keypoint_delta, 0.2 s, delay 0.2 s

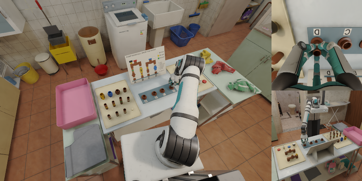R 367 909 705, 1 100 -1, -85 1 53, 20, tips 0 -17 146, 18 -5 147, 11 15 147, -10 14 147, -16 -5 146. Base. Camera 978, 0 82 57, 100 0 0

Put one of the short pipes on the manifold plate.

R500495500505500498497500503t500498500i501500500m501501499r500501499l499500500 B500500500
